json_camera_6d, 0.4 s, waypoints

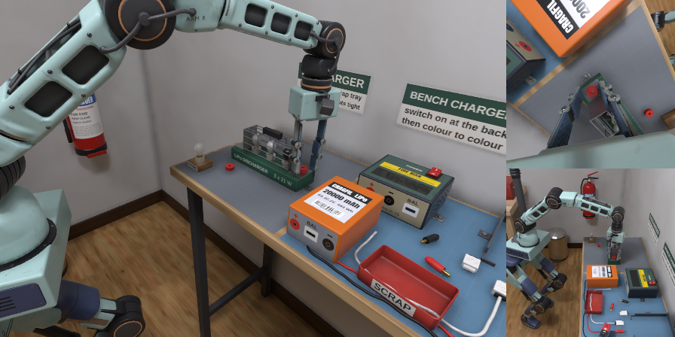R 128 -15 741, -4 87 49, -93 15 -34, 39. Base. Camera 417, 3 -87 -49
{"arm": {"position": [0.128, -0.015, 0.741], "rotation": [0.374, 0.466, -0.802, -0.927, 0.154, -0.343], "gripper": 0.039}, "base": [0.000, 0.000, 0.000]}

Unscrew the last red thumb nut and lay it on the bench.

{"arm": {"position": [0.128, -0.003, 0.748], "rotation": [0.381, 0.465, -0.799, -0.924, 0.157, -0.349], "gripper": 0.036}, "base": [0.000, 0.000, 0.000]}
